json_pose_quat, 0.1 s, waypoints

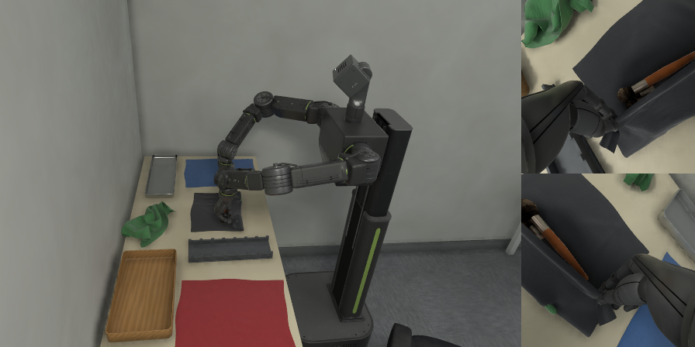R 500 -197 52, -50 0 -86, 86 0 -50, 0, tips 12 35 106, 19 42 105, 3 40 106, -11 38 102, -23 40 91. L 507 10 51, -51 0 -86, -86 0 51, 0, tips 13 -34 105, 18 -42 106, 3 -39 105, -10 -38 103, -23 -40 92. Base. Camera 636 1297 1069, -16 -84 -52, -99 14 7
{"right": {"position": [0.500, -0.197, 0.052], "rotation": [0.185, -0.683, -0.682, 0.185], "gripper": 0.000, "thumb": [0.012, 0.035, 0.106], "index": [0.019, 0.042, 0.105], "middle": [0.003, 0.040, 0.106], "ring": [-0.011, 0.038, 0.102], "little": [-0.023, 0.040, 0.091]}, "left": {"position": [0.507, 0.010, 0.051], "rotation": [0.187, 0.682, -0.682, -0.184], "gripper": 0.000, "thumb": [0.013, -0.034, 0.105], "index": [0.018, -0.042, 0.106], "middle": [0.003, -0.039, 0.105], "ring": [-0.010, -0.038, 0.103], "little": [-0.023, -0.040, 0.092]}, "base": [0.000, 0.000, 0.000]}

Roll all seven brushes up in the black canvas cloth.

{"right": {"position": [0.509, -0.197, 0.040], "rotation": [0.203, -0.678, -0.677, 0.202], "thumb": [0.018, 0.075, 0.082], "index": [0.014, 0.019, 0.093], "middle": [0.005, 0.028, 0.099], "ring": [-0.011, 0.039, 0.102]}, "left": {"position": [0.515, 0.011, 0.040], "rotation": [0.204, 0.677, -0.677, -0.203], "thumb": [0.019, -0.072, 0.082], "index": [0.015, -0.019, 0.093], "middle": [0.004, -0.030, 0.100], "little": [-0.023, -0.041, 0.092]}, "base": [0.000, 0.001, 0.000]}
